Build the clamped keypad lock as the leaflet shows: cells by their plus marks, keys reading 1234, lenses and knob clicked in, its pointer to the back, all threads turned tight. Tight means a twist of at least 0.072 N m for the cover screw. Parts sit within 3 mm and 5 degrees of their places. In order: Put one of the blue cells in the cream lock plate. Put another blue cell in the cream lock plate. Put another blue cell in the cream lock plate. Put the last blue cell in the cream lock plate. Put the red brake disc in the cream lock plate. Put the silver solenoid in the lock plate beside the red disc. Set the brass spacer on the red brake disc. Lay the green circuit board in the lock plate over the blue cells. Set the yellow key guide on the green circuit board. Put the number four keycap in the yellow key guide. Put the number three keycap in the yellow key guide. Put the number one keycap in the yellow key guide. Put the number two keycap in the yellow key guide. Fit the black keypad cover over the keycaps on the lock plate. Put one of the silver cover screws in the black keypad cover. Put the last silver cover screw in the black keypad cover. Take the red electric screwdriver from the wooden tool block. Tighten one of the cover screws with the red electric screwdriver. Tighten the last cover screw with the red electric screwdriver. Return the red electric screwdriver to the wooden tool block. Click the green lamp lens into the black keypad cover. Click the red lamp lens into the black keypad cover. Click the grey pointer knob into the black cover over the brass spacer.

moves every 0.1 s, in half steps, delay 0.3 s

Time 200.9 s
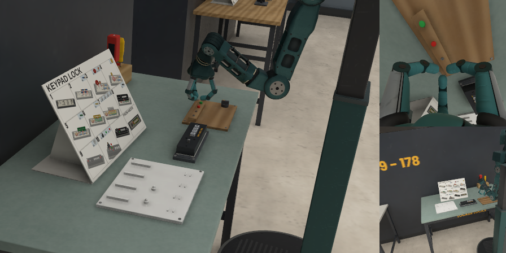C524 R517670691500600500536500407018t500483636i515508636m485509636e583641674

hold
hold
hold
hold
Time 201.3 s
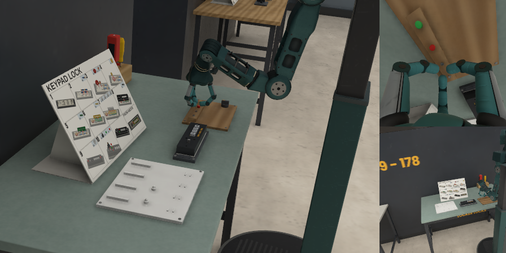C524 R517674691500600500536500407018t500483636i515508636m485509636e584641674

hold
R500518500
R499536502500498500500
R499536502
R499526502
hold
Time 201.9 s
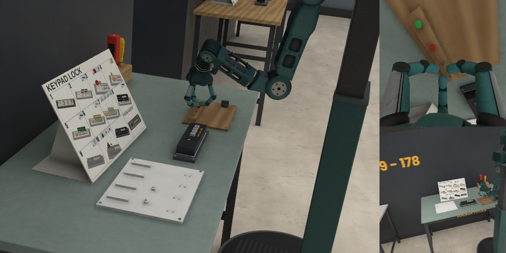C524 R517675691500600500535500406018t500483636i515508636m485509636e585641674

R500504500
Rt500503500i498499500m502499500
Rt500505500i496498500m504498500
hold
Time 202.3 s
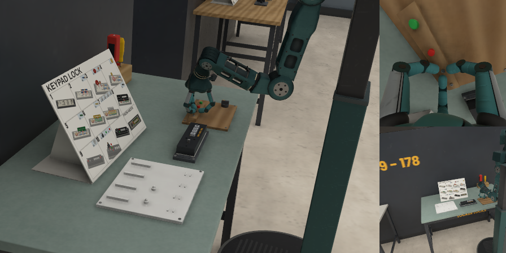C524 R517681692500600500536500407018t500483636i515508636m485509636e587641674

Rt500504501i496498501m504498501
Rt500504501i496498501m504498501
Rt500504500i496498500m504498500
Rt500505500i496498500m504498500
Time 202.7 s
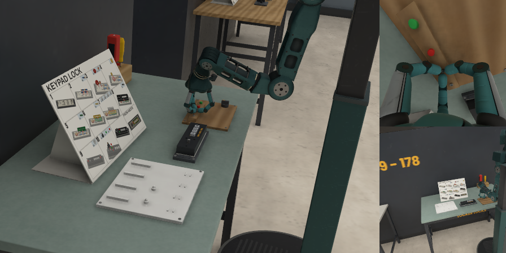C524 R517681691500600500536500407010t500488636i511507636m488507636e587641674

Rt500501499i498499499m502499499
Rt500502497i496497496m504497496
Rt500502497
hold
hold
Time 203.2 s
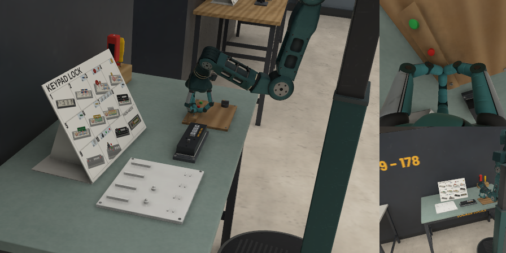C524 R517680691500600500536500407004t500491637i509505637m491505637e587641674

R499496502
R500486500
R498470499
R498460493500498500500
R496462475500492500500
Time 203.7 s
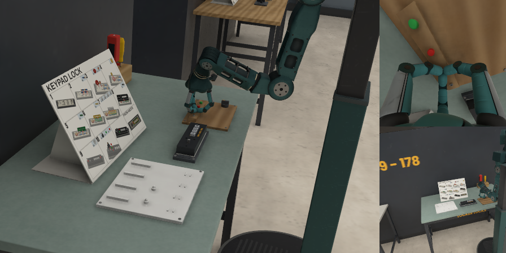C524 R517680691500600500536500407004t500491636i509505636m491505636e587641674

R496472452500484500500
R493484422500474500500
R489490402500466500500
R489494389500464500500
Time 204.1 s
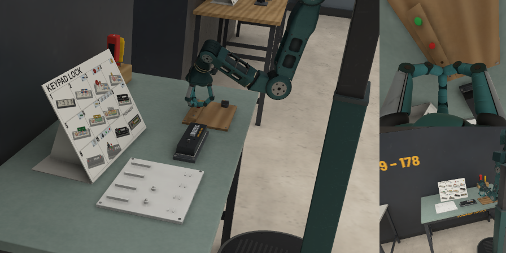C524 R517673689500600500538500408004t500491636i509505636m491505636e585641674

R488494386498464499500
R488494386498464499500
R488494386498464499500
R490494384497466500500
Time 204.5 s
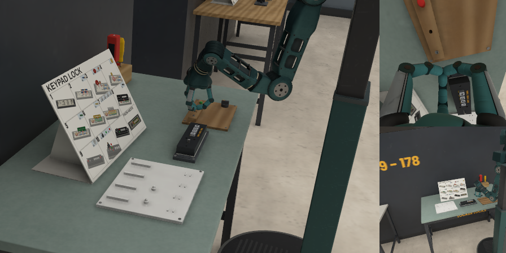C524 R515671670499600501558501418004t500491636i509505636m491505636e584640670

R490494384497470500500
R488494386498472499500
R487494385498472499500
R487494388497474500500
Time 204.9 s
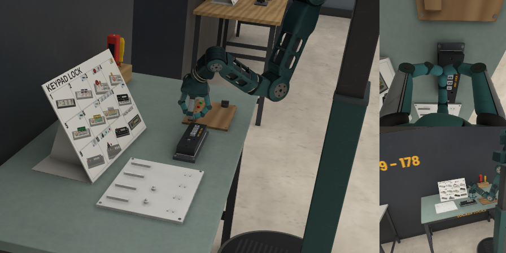C524 R512669646500600501577501436004t500491636i509505636m491505636e579639663

R489494394499478502500
R493498417499484502500
R495504441497488500500
R497516468
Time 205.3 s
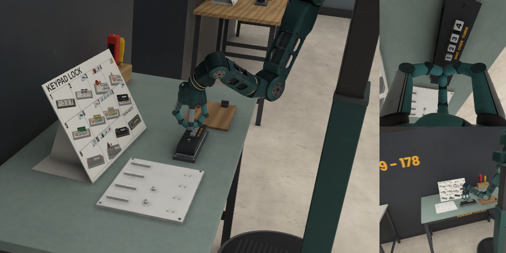C524 R510668622500600501588500453004t500491636i509505636m491505636e573635652

R498526489500498500500
R498520499
R500508500
hold
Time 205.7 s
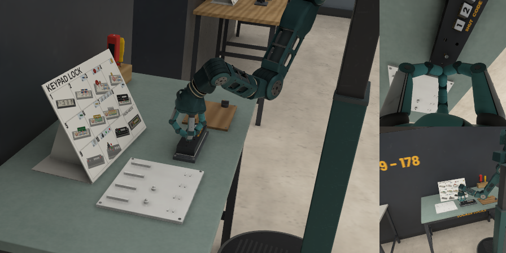C524 R509669608500600500592500461004t500490636i509505636m491505636e570632645

hold
hold
hold
hold
R499502502
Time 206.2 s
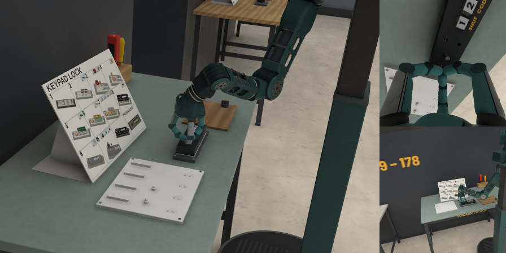C524 R509672607500600500592500461004t500490636i509505636m491505636e570632645

R499504502
R500508500
R500512500
hold
R502504501
R502506501
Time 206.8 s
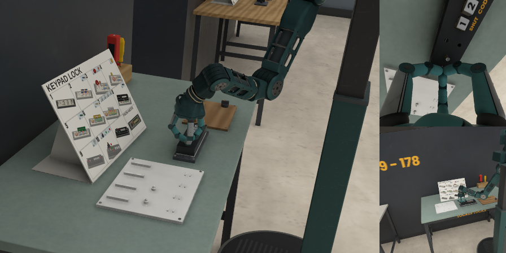C524 R509673608500600500592500461004t500490636i509505636m491505636e570632646

R500508500
hold
hold
hold
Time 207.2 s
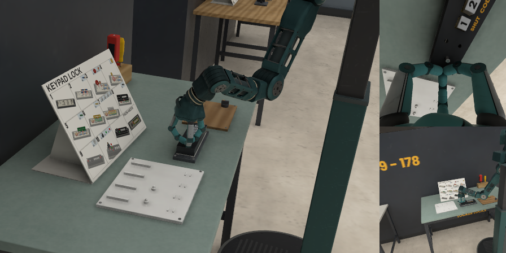C524 R509674608500600500592500461004t500491636i509505636m491505636e571632646

Rt500501500i498499499m502499499
Rt500499500i499500500m501500500
Ri501500500m499501500
Rt500498500i502501500m498501500
Rt500497500i503502500m497502500
Rt500497500i503502500m497502500
Rt500495500i504502500m496502500
hold
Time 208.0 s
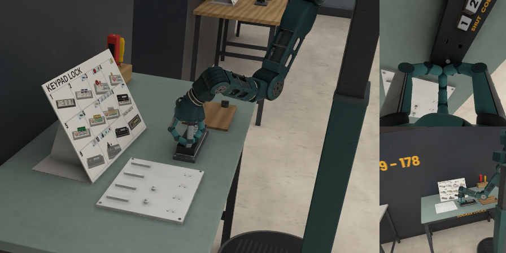C524 R509675608500600500592500461006t500489636i510506636m490506636e571632646

hold
Rt500499501
hold
hold
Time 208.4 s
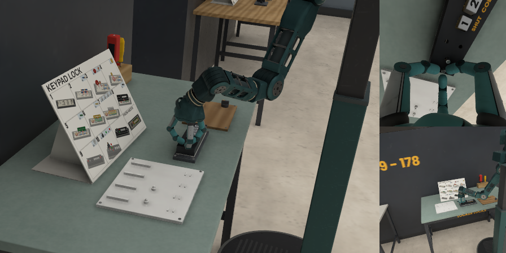C524 R509675608500600500592500461016t500484636i514508636m486508636e570632646

R502480501t500499500
R502464507
R502470524500504500500m499500501
R504490548500508500500
R507500578500514500500
R507500600500518500500
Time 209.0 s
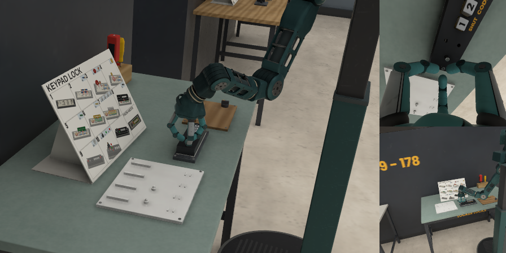C524 R509671608500600500592500461017t500483637i514508636m486508636e570632646

R508498612500522500500
R509498614500526500500
R509500617501528498500
R509500617501528498500
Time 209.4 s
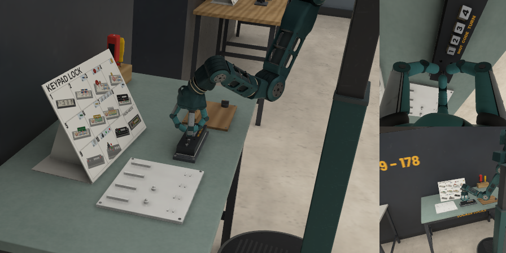C524 R510670623500600500588500453018t500483637i514508636m485509637e574636654

R509498617501530498500
R510498616502532501500
R510500613502534501500
R509500607503534500500
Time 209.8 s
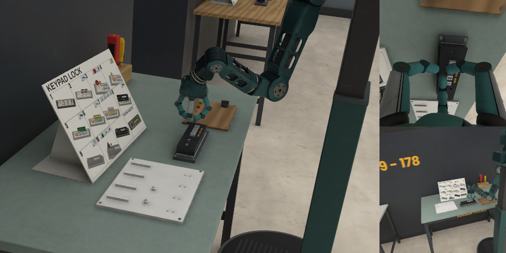C524 R512670648500600499577500436018t500483637i514508636m485509637e579639664

R507502588501528498500
R503506562501518498500
R501518536503510500500
R500528513
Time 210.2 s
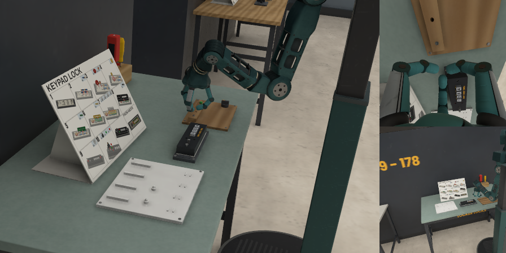C524 R514669672500600499560500420018t500483637i514508636m485509637e583640670

R500522503
hold
hold
hold
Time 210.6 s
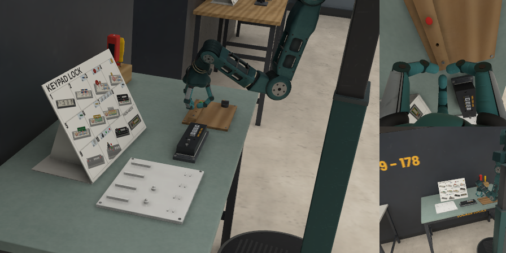C524 R515673681500600500552500414018t500483637i514508636m485509637e584641672

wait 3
R501518498
R500534500
R500536500
R500524500
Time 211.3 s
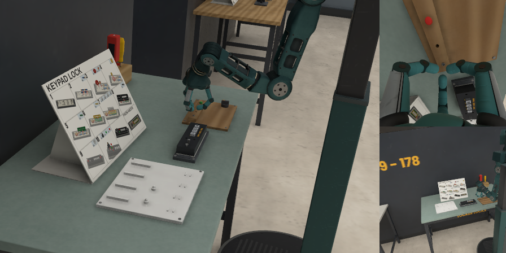C524 R514674681500600500552500415018t500483637i514508636m485509637e584641672

R500514500
R500504500
hold
Rt500503500i498499500m502499500
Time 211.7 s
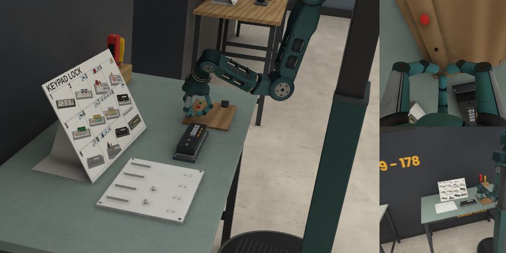C524 R515680681500600500552500415018t500483637i514508636m485509637e586641673

Rt500505500i496498500m504498500
hold
Rt500504500i496498500m504498500
Rt500504500i496498500m504498500
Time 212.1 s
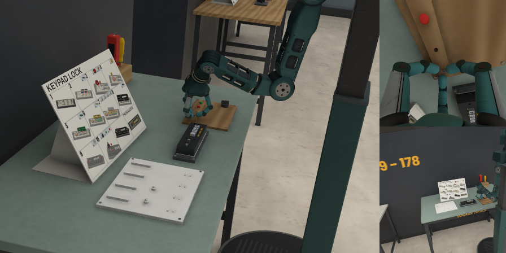C524 R514681681500600500552500415015t500484636i514508636m486508636e587641673

Rt500504500i496498500m504498500
Rt500499500i500500501m500500501
Rt500501499i498499498m502499498
Rt500502498i496498497m504498497
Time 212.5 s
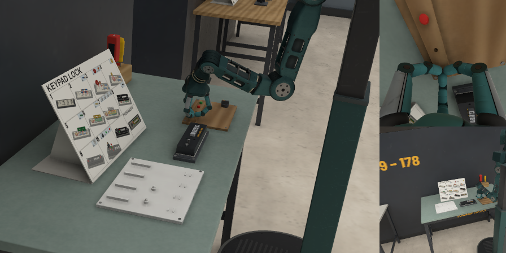C524 R515681681500600500552500415005t500490636i509505636m491505636e587641673

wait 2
R500494500t500503499
R500484500
R498468499499498502500
R499460492500494500500
R502468474500476500500
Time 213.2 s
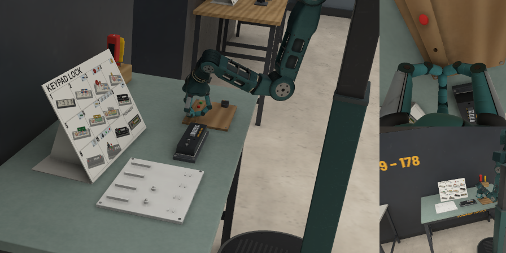C524 R515680681500600500552500415004t500490636i509505636m491505636e587641673

R507480455500458500500
R510486437500440500500
R509486424500428500500
R510488420498422499500
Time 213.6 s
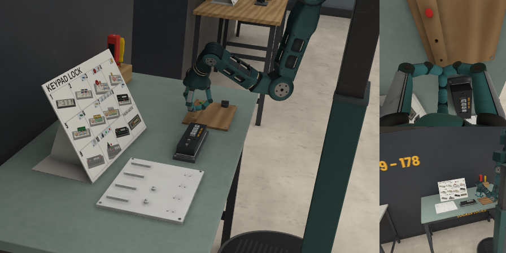C524 R515673677500600500562500421004t500490636i509505636m491505636e586641672

R511488423498424499500
R508490433498434499500
R507494448499448502500
R504506468497468500500
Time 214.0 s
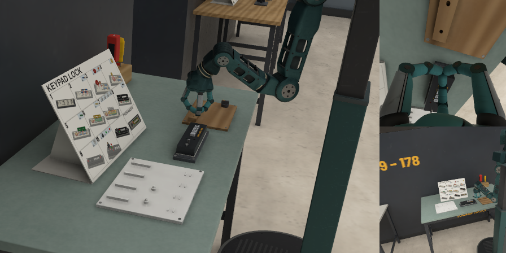C524 R517670661500600501593500463004t500490636i509505636m491505636e590641671

R504518485498484499500
R501516496
hold
hold
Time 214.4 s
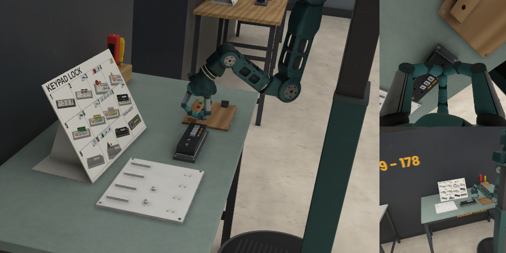C524 R518670652500600500600500495004t500490636i509505636m491505636e591642671

hold
R500500500
hold
hold
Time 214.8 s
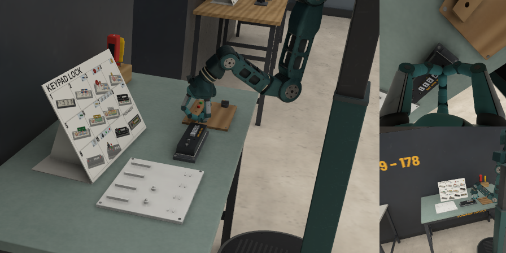C524 R518672651500600500600500496004t500490636i509505636m491505636e592642671

R500502500
R498506499
R498510499
R498512499
R500508500
R502504501
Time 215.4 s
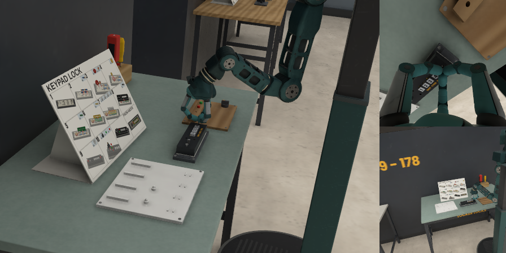C524 R518673651500600500600500496004t500490637i509505636m491505636e592642671

R502504501499500502500
R500506500t500503497
R498506499t500502499i496498498m504498498
R500504500t500502499
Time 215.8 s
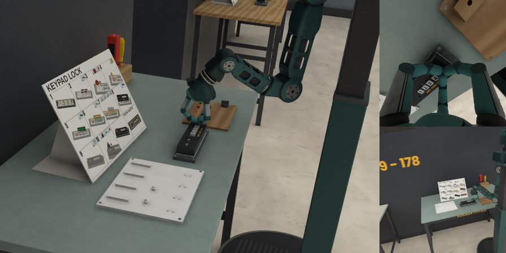C524 R518674651500600500600500496004t500490636i509505636m491505636e593642672

Rt500498501i499500501m500500501
Ri497498501m503498501
hold
hold
Rt500501500i499500500m501500500
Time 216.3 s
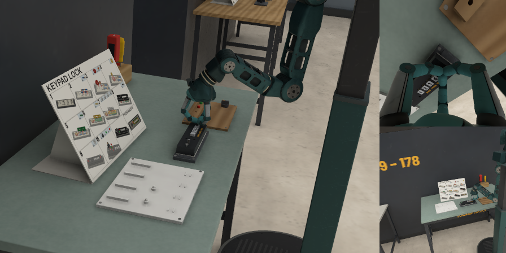C524 R518675651499600500600501495001t500491635i508505635m493504635e593642672

R498508499t500503498i496498497m504498497
Rt500505500i496498500m503498500
R500506500
Rt500504500
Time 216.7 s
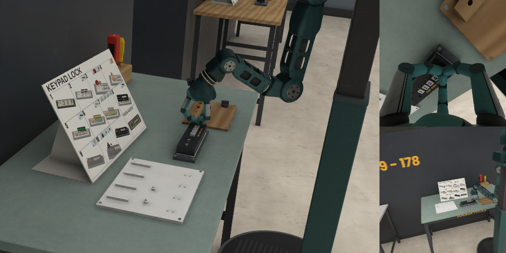C524 R518674651499600500600501495002t500490636i508504636m493504636e593642672

R502508501t500502498i497498498m503498498
Rt500504497i495497496m505497496
R500508503i494497496m506496496
R499508502
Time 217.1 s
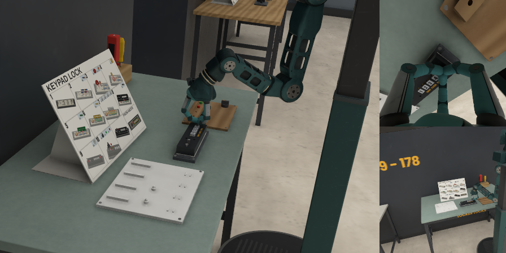C524 R518674651499600500600501495000t500492637i508504637m493504637e593642672

hold
R500508500
hold
hold
hold
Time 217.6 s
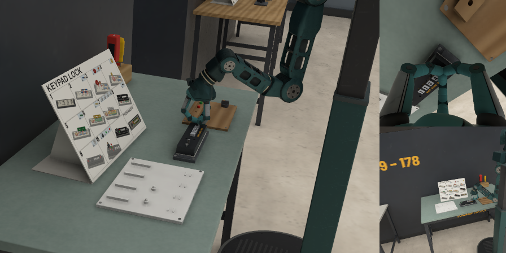C524 R518674651499600499600501495000t500493637i508504637m493504637e593642672

hold
R500500500
R500492500
R500488500
R500486500t500504497
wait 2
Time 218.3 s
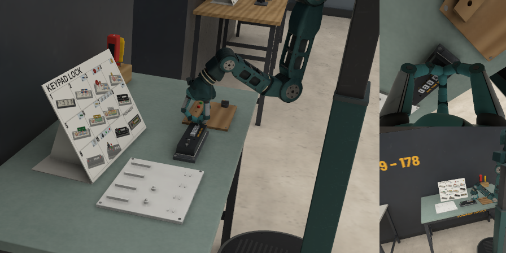C524 R518673651500600500600500495000t500492637i508504637m493504637e593642672

hold
hold
hold
Rt500503498i496497497m504498497
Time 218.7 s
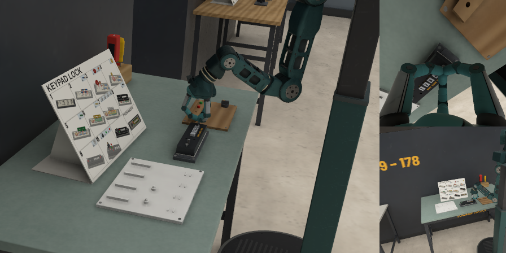C524 R518672651500600500600500496000t500492637i508504637m493504637e592642672

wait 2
R500480500t500501498i497498497m503499497
R500458500t500494499i503502499m496502499
R500448500t500487499i510506499m489507499
R500452500t500486501i512507500m487508500
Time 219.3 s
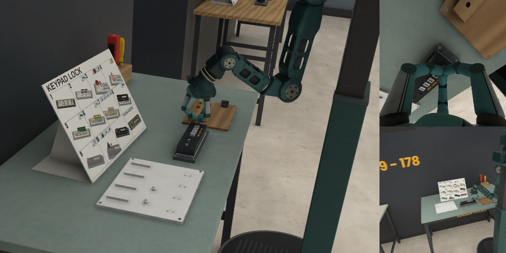C524 R518672651500600500600500496000t500492637i508504637m493504637e592642672

R500470500t500490500
hold
hold
hold
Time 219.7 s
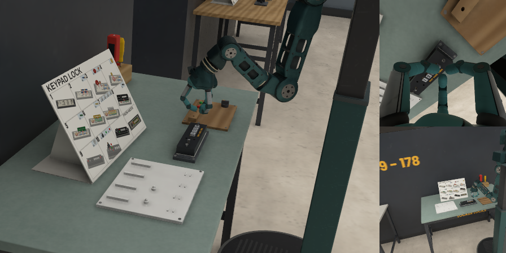C524 R518662651499600500600501496019t500481636i515509636m485508636e588641670

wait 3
Rt500498502i502501502m498501502
Rt500485511i513508511m487507511
Rt500464518i533519518m468519518
Rt500450514i546526514m455526514
Rt500455505i540523505m460523505
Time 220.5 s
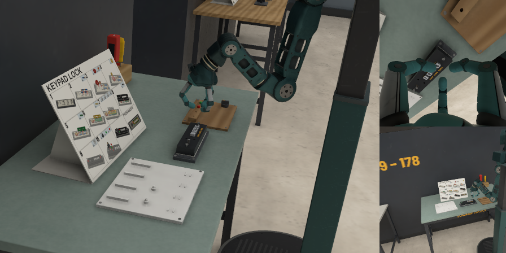C524 R518661651500600500600500496031t500476637i520512637m480512637e587641670

Rt500472498i524514498
hold
hold
hold
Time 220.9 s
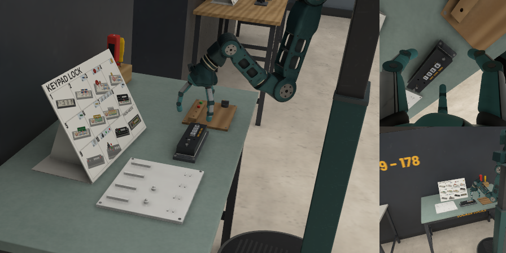C524 R518661651500600500600500496129t500427655i563536655m437536655e587641670

hold
Rt500511501i496497500m504498500
Rt500514501i491495500m509495500
Rt500512500i490494500m509495500
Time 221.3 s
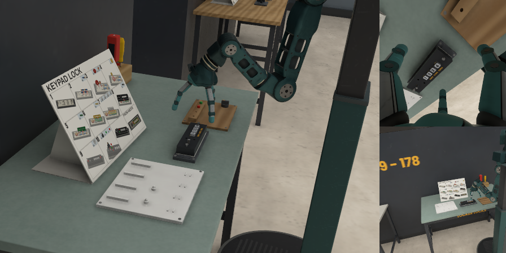C524 R518661651500600500600500496148t500415652i572542653m428542653e587641670

Rt500507499i491495499m509495499
Rt500504499i491495499m508495499
Rt500504500i491495500m509495500
Rt500505500i489494500m510494500
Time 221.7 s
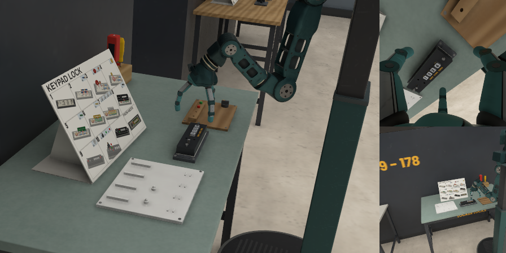C524 R518661651500600500600500496131t500428653i564537653m436537653e587641670

Rt500507500i489494500m510494500
Rt500508500i490494500m510494500
Rt500508500i490494500m510494500
Rt500508500i490494500m510494500
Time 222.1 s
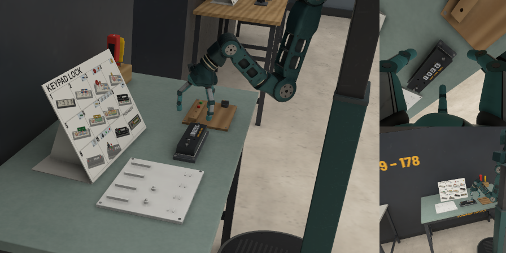C524 R518661651500600500600500496111t500434652i553531653m446531653e587641670

Rt500508500i496497500m504498500
Rt500508500i496498500m504497500
Rt500510500i498499500m503498500
Rt500503500i494497499m506497499
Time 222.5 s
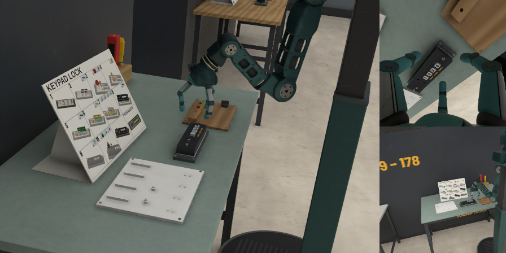C524 R518661651500600500600500496085t500444652i541524652m458524653e587641670

Rt500514497i479488494m521488494
Rt500503500i499500500m501500500
Rt500511498i491495498m509495498
Rt500497502i510506503m490506503
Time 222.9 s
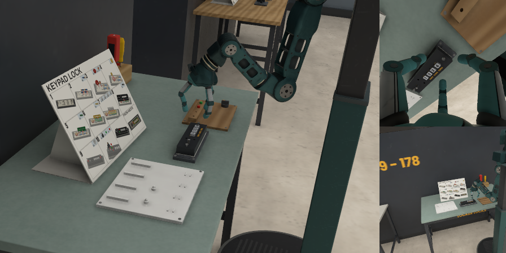C524 R518661651500600500600500496072t500454652i537521652m463521653e587641670

Rt500498501
hold
hold
Rm499501500
